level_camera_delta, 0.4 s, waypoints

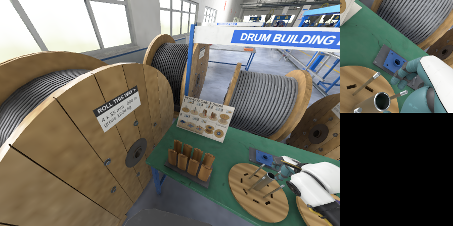R 508 562 244, -1 100 1, 50 0 86, 44, tips 15 17 124, 23 77 126, 6 77 125, -10 40 66, -21 39 60. Base. Head 12 39. Camera 1564, 0 63 78, 100 0 0

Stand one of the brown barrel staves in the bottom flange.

R500501503500500500499t500500500i500500500m500501500r500500500l500500500 B493497509
